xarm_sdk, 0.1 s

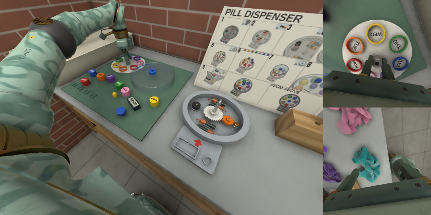R 360 -523 218, 0 0 -100, -100 -1 0, 110. L 647 524 28, 0 -1 -100, 74 67 0, 25. Base. Head 32 50. Camera 238 41 330, 54 34 -77, 53 -85 0
right.set_servo_cartesian([359.6, -523.4, 218.1, -179.9, 0.2, -89.7])
right.set_gripper_position(850)
left.set_servo_cartesian([647.0, 523.8, 27.9, -179.8, 0.3, 131.9])
left.set_gripper_position(195)
base.move(0.0, 0.0, 0.0)
head.move(31.9, 50.1)

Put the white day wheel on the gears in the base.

left.set_servo_cartesian([647.2, 521.9, 41.2, -179.8, 0.3, 131.7])
left.set_gripper_position(0)
base.move(0.1, 0.1, 0.0)
